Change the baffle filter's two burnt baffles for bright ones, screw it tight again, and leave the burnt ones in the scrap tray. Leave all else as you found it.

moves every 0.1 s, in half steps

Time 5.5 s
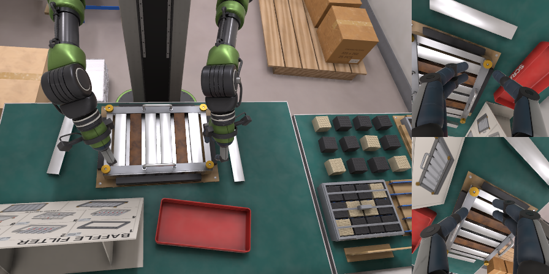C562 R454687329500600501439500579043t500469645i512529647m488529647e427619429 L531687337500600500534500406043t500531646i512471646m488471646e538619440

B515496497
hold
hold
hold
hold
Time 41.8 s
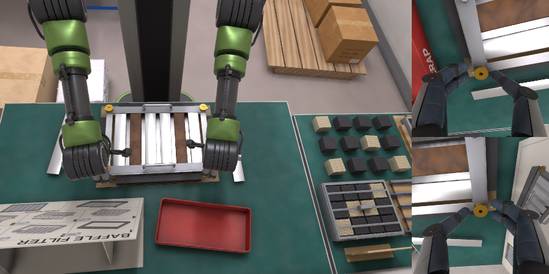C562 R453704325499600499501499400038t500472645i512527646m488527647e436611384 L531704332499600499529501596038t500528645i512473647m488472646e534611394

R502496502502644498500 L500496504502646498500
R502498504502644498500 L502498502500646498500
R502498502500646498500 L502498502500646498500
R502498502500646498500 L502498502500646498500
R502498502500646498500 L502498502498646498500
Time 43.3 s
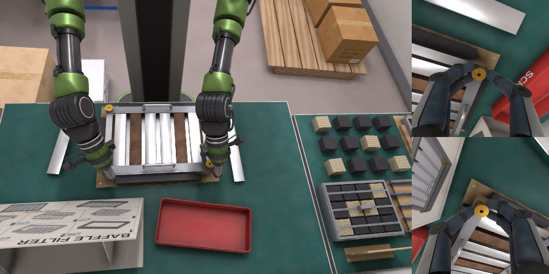C562 R454705324500600501440500580020t500480646i512518646m488517647e427619418 L531705332500600501533500406019t500518645i512482647m488482646e536619428

Ri500496500m500499499 Lt500501500i500500499m500504500
Ri500495500 Lt500501500m500501500
Rt500506498i500497499m500494498 Lt500494498i500507498m500504499
Rt500512496i500493497m500489497 Lt500489496i500511497m500507497
Rt500517494i500489495m500486495 Lt500492497i500508498m500505498
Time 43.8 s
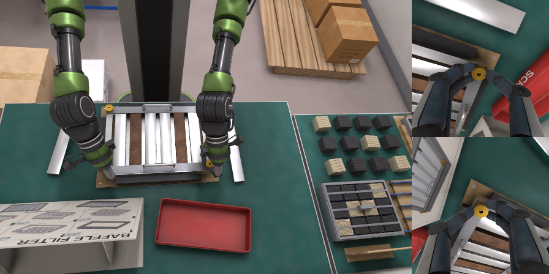C562 R454705325500600500440500580017t500482644i512516646m488516646e427619418 L531705332500600500533500405016t500516645i512482647m488484646e536619429

R502498500500486500500 L500500500498486500500t500491497i500509498m500506498
R502498500500456500500i500489496m500487495 L500500502500456500500t500490497i500510497m500507498
R500498502500422500500 L500500502500420500500t500490496
R500498502500390500500m500487495 L500500502500390500500t500489496i500511496m500508497
R502498502498370498500t500513495 L500498502498370498500t500487495i500512496m500508497
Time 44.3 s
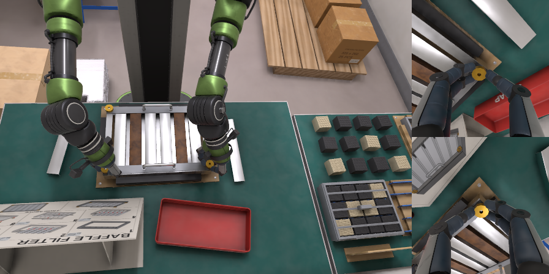C562 R454705325499600501411499546015t500483644i512515646m488515646e428619414 L531705332499600501570501429015t500516645i512483646m488485646e535619425

R502498502498358498500 L500498502498358498500t500486494i500513495m500509496
R502498502500354498500 L500498502500354498500t500485494m500510497
R500498502500354498500 L500498502500354498500m500509497
R500498502502354498500 L500498502502354498500
R500496502502354498500 L498498504502354498500
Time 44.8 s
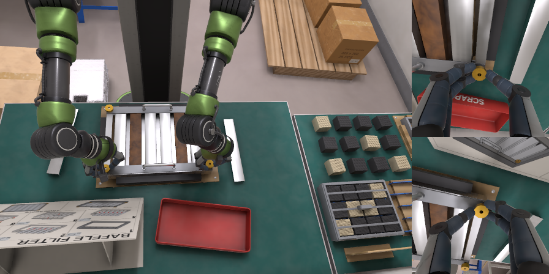C562 R454705325500600499414499450015t500483644i512515646m488515646e429616398 L531705332499600499598501521015t500516645i512484646m488485646e531616409

R500496502502354500500 L498498502502352500500
R500498502502354500500 L496498502502354500500
R500498502502354502500 L496498502502354500500
R500498502502354502500 L496498502504354500500
R500498502502354502500 L496498502502352502500
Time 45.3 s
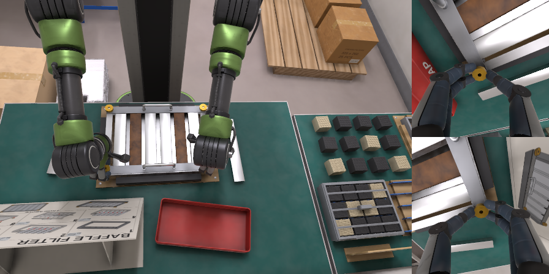C562 R453705325501600499498499400015t500483644i512515646m488515646e435611385 L531705333501600499533501594015t500517645i512484646m488486646e532612395

R500498502502354502500 L496498500502352502500
R500498502502352502500 L496498500502354502500
R500498500500352504500 L496498500502354502500
R500498500500352504500 L496498500500354504500
R500498500500352504500 L496498498498352504500
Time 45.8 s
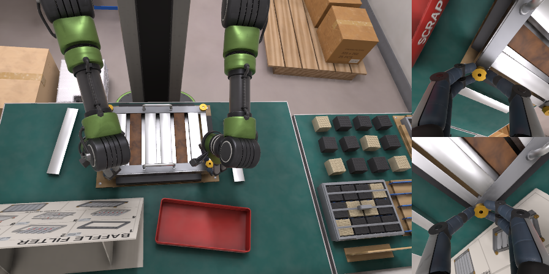C562 R453705325501600500584499446015t500483644i512515646m488515646e439612388 L530705333501600500437501578015t500517645i512484646m488485646e537613396

R498498500498352504500 L496498498498352504500
R498498500498352502500 L496498498500352502500
R498498500498354502500 L498498498500352502500
R500498500498354502500 L498498498498352502500
R500498500496352502500 L498498498496354502500
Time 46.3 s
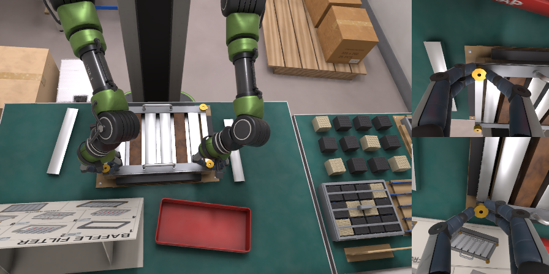C562 R453705325501600502590498543015t500483644i512515646m488515646e435617403 L530705332501600501401501486015t500516645i512484646m488485646e539617413

R500496500496352502500 L500498498496354502500
R500496500494356500500 L500496498496358502500
R502496500494366500500 L500498500496368502500
R500496500494392500500 L500496500496392502500
R500496500494432500500 L498496500496432502500
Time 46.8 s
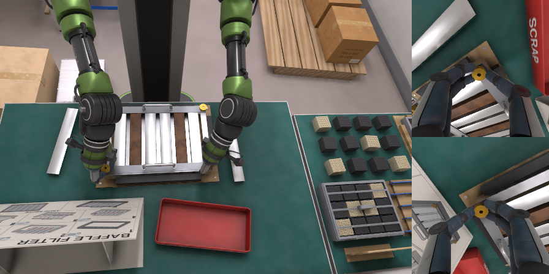C562 R453705324500600502521498598015t500483644i512515646m488515646e429619416 L530705332500600501450501413014t500516645i512484646m488485646e537619427

hold
Lt500487495i500511497m500508497
L500500500t500490496i500509497m500506498
hold
hold
hold
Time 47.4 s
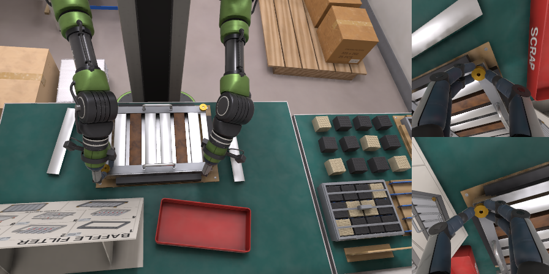C562 R453705324500600500513500599015t500483644i512515646m488515646e428619418 L530705332500600500458500409015t500516645i512483647m488484646e537619429

R500500502500498500500
R500498502 L500496502
R500496500i500491497m500487495 L500492502
R500490500 L500484502
R500480502 L500474502
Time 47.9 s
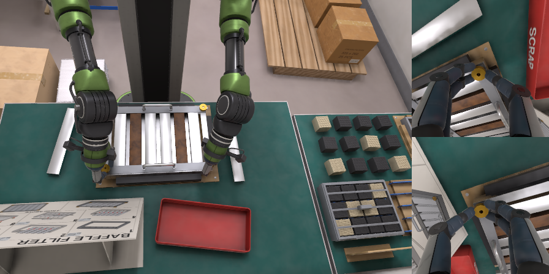C562 R453704324500600500512500599015t500483644i512515646m488515646e428619418 L530703332500600500458500409015t500516645i512483647m488484646e537619429

R498474502500502500500 L510468499
R494470502 L529472492
R480476503500508500500 L559482481
R456484505500514500500 L592494469
R432498506500522500500 L619502459500498500500
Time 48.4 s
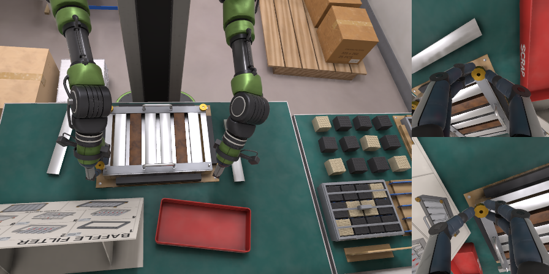C562 R449699324500600500517500599015t500483644i512515646m488515646e427619421 L540700328500600500458500409015t500516645i512483647m488484646e537619428

R409508509500528500500 L635504454
R405520509500532500500 L639508452t500489496i500512496m500508497
R415534509500530502500 L637510454t500488495i500513495m500509496
R438550506500526502500 L618526461t500486494i500514494m500511496
R464566506500520502500 L588550473
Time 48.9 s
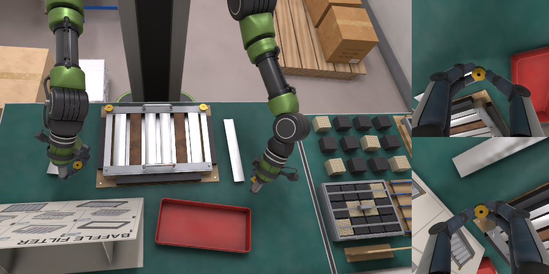C562 R433706326500600501536499593015t500483644i512515646m488515646e427619422 L567703319499600500459500409014t500515644i512483646m488484646e544617412

R484570503498514502500 L555570483i500514495
R494560504498508500500 L528576494
R498544502498504500500 L512564499
R500526502 L502544502
R500516504t500507497i500495498m500493497 L500524504t500493497i500508497m500506498
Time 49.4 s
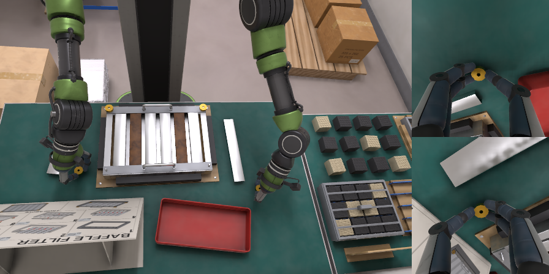C562 R432716326500600500541500591015t500483644i512515646m488515646e427619418 L572716317500600500459500409014t500515644i512483646m488484646e550613400

Rt500501500i500499500m500499500 Lt500499500i500501500m500501500
Rt500499500i500501500m500501500 Lt500501500i500499500m500499500
Rt500498500i500503500m500503500 L498502502t500502500i500497500m500497500
Rt500497500i500505500m500504500 Lt500503500i500495500m500496500
Rt500493500i500510500m500510500 Lt500508500i500492500m500492500
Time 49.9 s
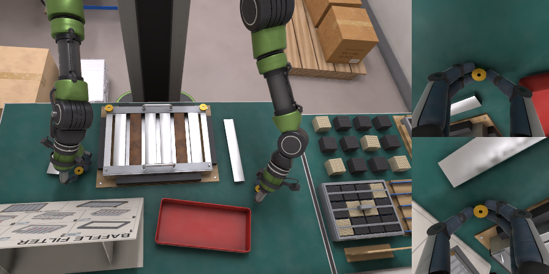C562 R432717326500600500541500591020t500480644i512517646m488517646e427619417 L572717317500600500459500409019t500518644i512481646m488482646e551612399

Rt500489501i500513501m500513501 Lt500512501i500489501m500488501
Rt500488501i500513501m500513501 Lt500513501i500488501m500487501
Rt500490501i500511501m500511501 Lt500511501i500489501m500488501
Rt500493501i500509501m500509501 Lt500508501i500491501m500491501
Rt500498501i500505501m500504501 Lm500493501
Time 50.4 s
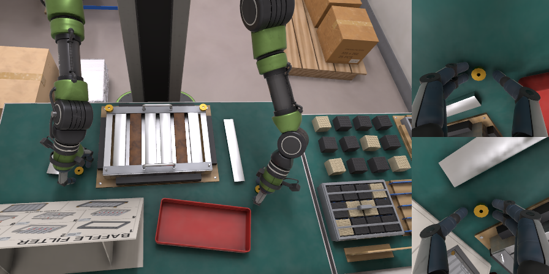C562 R432717326500600499541500591045t500467645i512530646m488530646e427619417 L572717317500600500459500409043t500531645i512471646m488471646e551612399

Rt500505499i500497500m500497500 Lt500498499i500501500m500501500
Rt500513497i500490498m500490498 Lt500489498i500508499m500508499
Rt500518495i500486497m500485497 Lt500482495i500514497m500514497
R498502500t500515496i500487497
Rt500494503i500504502m500505502 Lt500506502i500498501m500498501
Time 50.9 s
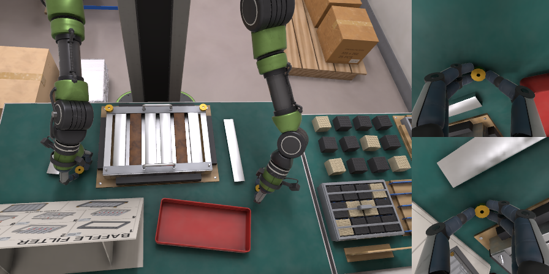C562 R432717326500600500541500591018t500483642i512519644m488518644e427619417 L572717317500600500459500409018t500516641i512481644m488481644e551612399

Rt500488504i500509503
Rt500487504i500510503m500511503 Lt500513504i500490503m500490503
Ri500508502m500509502 Li500492502m500492502
R500498504t500494501i500507501m500507501 L498496504t500506502i500493502m500493502
R500490504502502500500i500506501m500506501 L498486504500502500500t500504501
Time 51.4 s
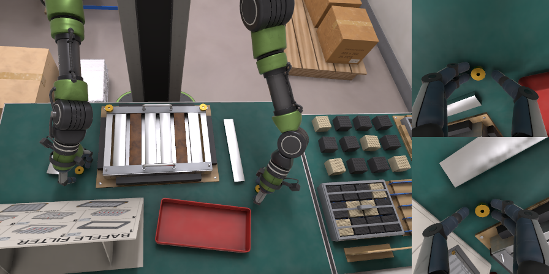C562 R432716326500600500541500591041t500470646i512528647m488528647e427619417 L572716317500600500459500409041t500530646i512471647m488472647e551612399

R500472504500512500500 L498464504500516500500
R500444502500530500500t500501500i500500499m500500499 L500434504500540500500t500499500i500501500m500501500
R500426506500554500500t500503499i500497499m500497499 L498416508500570500500t500499499i500501499m500501499
R501418510500582500500m500496499 L489416519500598500500i500502499
R505428518500602500500t500500499i500499500m500499500 L480432533502620500500
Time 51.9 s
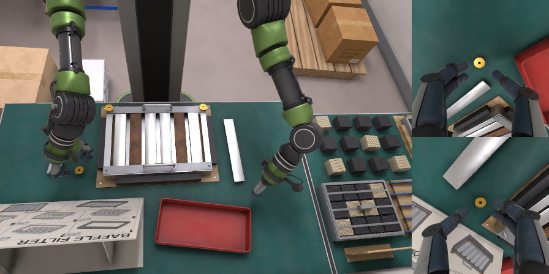C562 R432705327500600500568500573040t500471645i512528646m488528647e427619420 L571704319500600499426500433042t500530646i512471647m488471647e550614403

R510448529500618500500t500499500 L469456546502634500500
R514468537502626500500i500501500 L461476556502642500500
R515484545502630500500 L454488563502646502500
R515490551502632502500 L452492567502648502500
R515494555504632502500 L452494569502648502500
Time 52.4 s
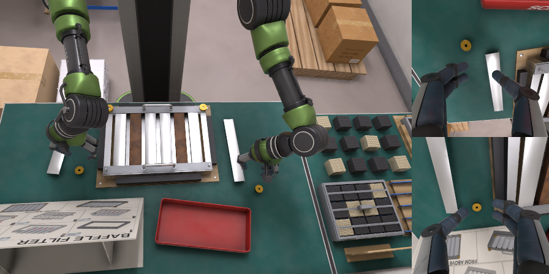C562 R435699335501600499600499494042t500470646i512529646m488529647e429619415 L563699330501600499403501526042t500530645i512471647m488471647e549613401

R515496557502632500500 L450496571500646498500
R515496555498630496500 L450496573492644492500
R515496557492628492500 L450496573485646487500
R515496559485628485500 L450496575485648487500
R515496559481632485500 L452494573493650490500
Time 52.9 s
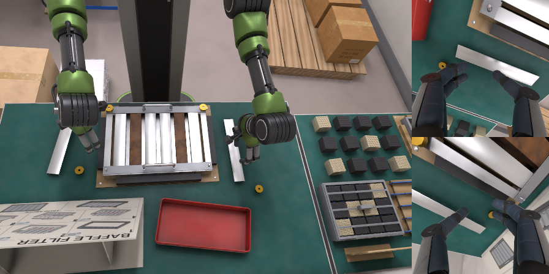C562 R438699344502600493564493424042t500470646i512529646m488529647e428619416 L555699342503599490462511592042t500530645i512471647m488471647e541617413

R517496559487636485500 L452494571505652490500
R517496557499638486500 L452496567515650491500
R517496553515638489500 L454498567523646491500
R517496551523634489500 L454498565522642493500
R517496551525630491500 L454496567514642495500
